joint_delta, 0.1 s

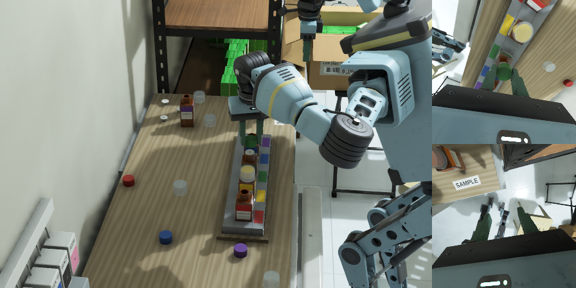R joints 139 15 -91 106 -69 89 -119, 398 -4 180, -1 0 -100, 50 -86 0, 56. L joints 102 111 -57 127 106 -101 153, 270 504 168, -1 0 -100, 71 71 0, 31. Torso joints 386. Base. Camera -514 1706 1102, 50 -67 -55, -80 -59 -1

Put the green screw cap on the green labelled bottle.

L489500479511484530505494 B500500500
